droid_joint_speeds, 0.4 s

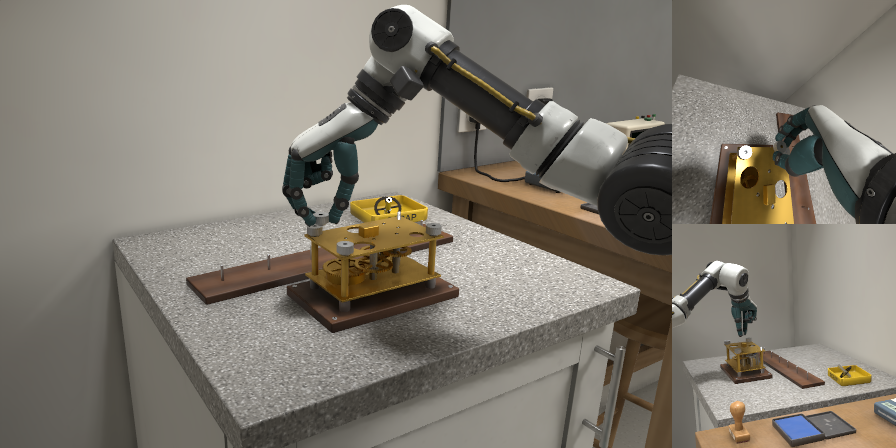R joints 30 22 91 40 -87 -27, 556 -314 996, 0 0 -100, 86 52 0, 13, tips 16 33 124, 24 62 125, 7 61 125, -10 41 58, -22 41 53. Torso joints 440. Base. Camera 200 306 1227, 45 -83 -32, -88 -48 0

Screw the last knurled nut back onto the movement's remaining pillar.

[0.15, 0.29, -0.36, 0.61, -0.19, -0.78, 1.00, 0.000, 0.000, 0.000, 0.000, 0.000, 0.000, 0.000, 0.000, 0.000, 0.000, 0.000, 0.000, 0.000, 0.000, 0.000, 0.000, 0.000, 0.000, 0.000]
